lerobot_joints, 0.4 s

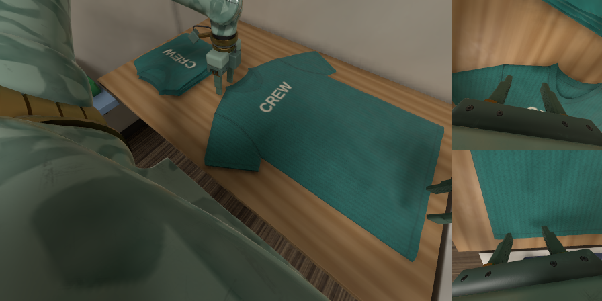R joints 118 55 -110 108 -113 96 -77, 502 -276 87, 0 0 -100, 99 16 0, 60. L joints -44 125 44 107 127 -81 -15, 498 322 81, 0 -1 -100, 99 16 0, 59. Torso joints 222. Base. Head 40 62. Camera 167 41 436, 36 30 -89, 64 -77 0
{"right_j1.pos": 118.2, "right_j2.pos": 54.6, "right_j3.pos": -109.8, "right_j4.pos": 108.1, "right_j5.pos": -113.1, "right_j6.pos": 96.0, "right_j7.pos": -77.1, "right_grip.pos": 54, "left_j1.pos": -43.6, "left_j2.pos": 125.1, "left_j3.pos": 44.4, "left_j4.pos": 107.2, "left_j5.pos": 126.9, "left_j6.pos": -80.8, "left_j7.pos": -15.5, "left_grip.pos": 54, "t1.pos": 222.2, "forward.pos": 0.0, "left.pos": 0.0, "turn_left.pos": 0.0, "pan.pos": 39.9, "tilt.pos": 62.3}

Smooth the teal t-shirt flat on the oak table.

{"right_j1.pos": 115.4, "right_j2.pos": 57.2, "right_j3.pos": -110.4, "right_j4.pos": 104.3, "right_j5.pos": -114.3, "right_j6.pos": 93.9, "right_j7.pos": -73.6, "right_grip.pos": 52, "left_j1.pos": -47.9, "left_j2.pos": 128.0, "left_j3.pos": 46.5, "left_j4.pos": 104.4, "left_j5.pos": 125.6, "left_j6.pos": -78.7, "left_j7.pos": -23.6, "left_grip.pos": 51, "t1.pos": 222.2, "forward.pos": -0.1, "left.pos": 0.0, "turn_left.pos": 0.0, "pan.pos": 39.9, "tilt.pos": 62.3}
